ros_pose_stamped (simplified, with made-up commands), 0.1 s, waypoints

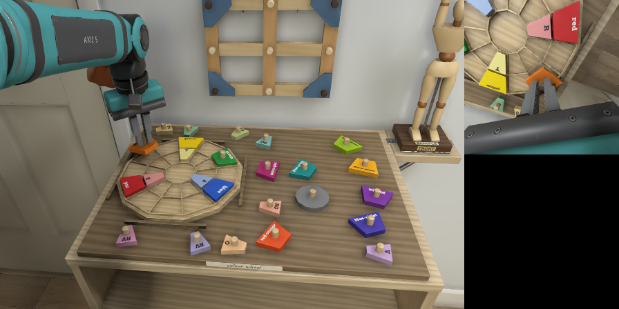R 707 68 84, 0 0 -100, -66 75 0, 11. Camera 81 -276 541, 78 18 -60, 20 -98 -4
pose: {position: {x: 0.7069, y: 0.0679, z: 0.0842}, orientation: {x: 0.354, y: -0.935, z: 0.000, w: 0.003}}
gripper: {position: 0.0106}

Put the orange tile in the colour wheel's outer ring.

pose: {position: {x: 0.7071, y: 0.0674, z: 0.0659}, orientation: {x: 0.351, y: -0.937, z: 0.000, w: 0.001}}
gripper: {position: 0.0000}
